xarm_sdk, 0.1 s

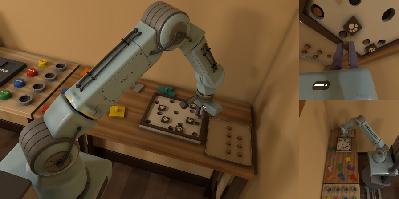R 505 -348 59, 1 0 -100, 52 85 1, 15. Base. Camera -249 -307 726, 74 16 -65, 28 -96 7
arm.set_servo_cartesian([504.7, -348.5, 58.6, 179.5, 0.4, 148.6])
arm.set_gripper_position(175)
base.move(0.0, 0.0, 0.0)

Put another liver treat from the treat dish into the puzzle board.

arm.set_servo_cartesian([545.0, -315.9, 56.6, 179.1, 0.2, 148.7])
arm.set_gripper_position(118)
base.move(0.0, 0.1, 0.0)
